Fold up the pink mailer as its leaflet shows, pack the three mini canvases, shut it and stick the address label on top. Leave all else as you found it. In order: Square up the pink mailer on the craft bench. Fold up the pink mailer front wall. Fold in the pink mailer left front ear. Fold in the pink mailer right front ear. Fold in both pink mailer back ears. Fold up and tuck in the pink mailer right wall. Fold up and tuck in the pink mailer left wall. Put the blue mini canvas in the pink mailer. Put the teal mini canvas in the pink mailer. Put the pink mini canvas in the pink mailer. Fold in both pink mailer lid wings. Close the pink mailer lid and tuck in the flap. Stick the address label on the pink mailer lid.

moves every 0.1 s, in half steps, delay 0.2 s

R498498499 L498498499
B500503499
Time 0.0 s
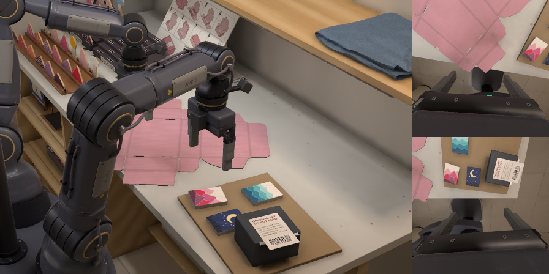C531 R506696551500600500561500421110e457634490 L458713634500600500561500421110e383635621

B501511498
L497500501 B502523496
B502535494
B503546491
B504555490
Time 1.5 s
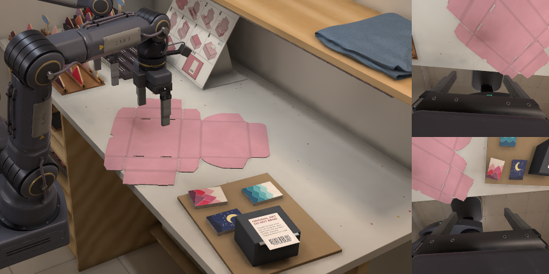C531 R471696601500600500553500415110e418634542 L430713687500600500553500415110e355635679

B501515497
hold
hold
hold
hold
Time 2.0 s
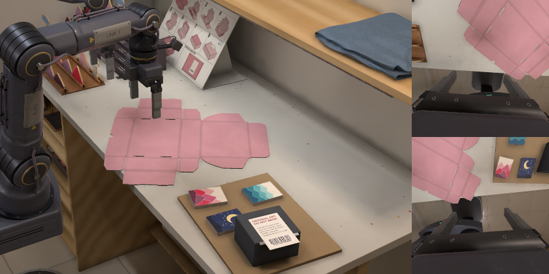C531 R466696608500600500552500415110e411634552 L427713695500600500552500415110e351635690

hold
R498502499 L498502499
R498514499e500514500 L498514499e500514500
R498530499e500532500 L498530499e500532500
R498546499e500544500 L498546499e502546501
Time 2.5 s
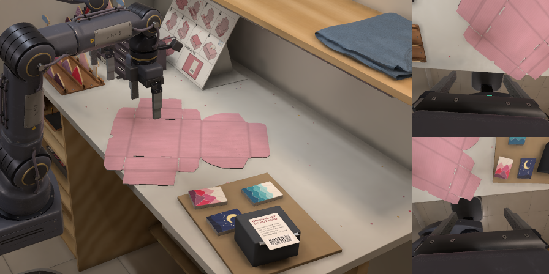C531 R466697608500600500552500415110e411634552 L427714695500600500552500415110e351635690

R498552499e502544501 L498552499e504546502
R498552499e502544501 L498552499e502544501
R498544499e500544500 L498544499e500542500
R497538501e500542500 L498538499e500542500
R497538501e500542500 L498538499e500542500
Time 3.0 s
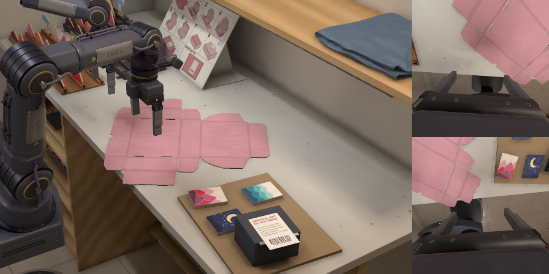C531 R466709608500600500552500415110e411644552 L427726695500600500552500415110e352645690

R498534499e500542500 L497534501e498542499
R498520499e500534500 L498520499e496534498
L498504499
hold
hold
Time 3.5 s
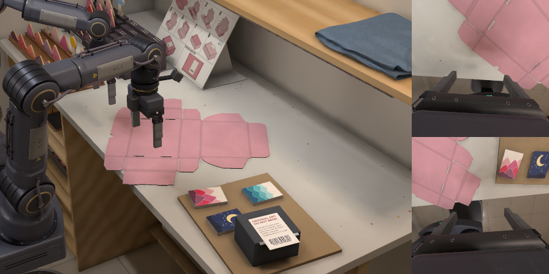C531 R466717608500600500552500415110e411655552 L427733695500600500552500415110e351656690

hold
hold
E490496
E468487
E443478
E431473
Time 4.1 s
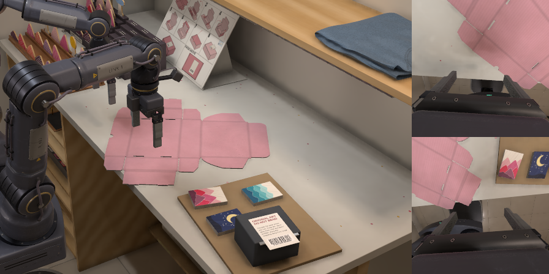C531 R466717608500600500552500415110e411654552 L427733695500600500552500415110e351655690

E442477
hold
hold
hold
hold
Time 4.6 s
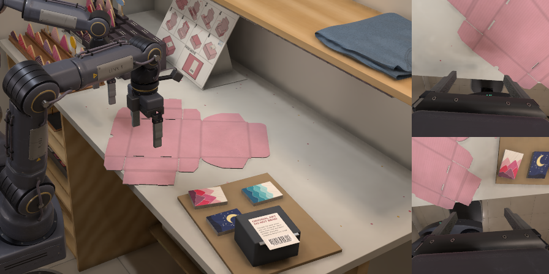C531 R466717608500600500552500415110e411654552 L427733695500600500552500415110e351655690

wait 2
R500500502500498500490 L500500500500504500492
R503508523502492498500 L512502500498522498500
R509516547505484497481 L526502503497540495484
R512520560505478495500 L532504504495552493500
R514520560505476495490 L532504504495554493481
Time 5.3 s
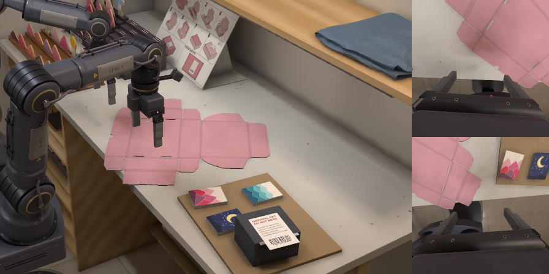C531 R467718611500600501555501417095e414654554 L429734695501600499543499410110e353656691

R512520560507478495500 L532504502495554493500
R514520560507478495491 L532504502497554493492
R514520560507478495500 L532504502497552493500
R512520560507478495490 L532502502497552493492
R513520558507478495500 L532504502495554495500
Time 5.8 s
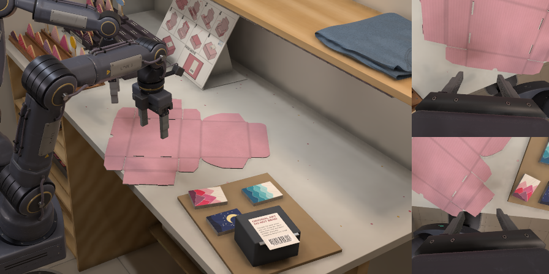C531 R471723627503600506571502430072e422655563 L437735696505600494496494400077e359659694

R513520558505478495491 L532504502495554495492
R514520560505478495500 L532504502495554493500
R514520560507478495500 L532502502497554493493
R515520558507478497500 L532502502497554493500
R515520558507478497500 L532504502495552493500
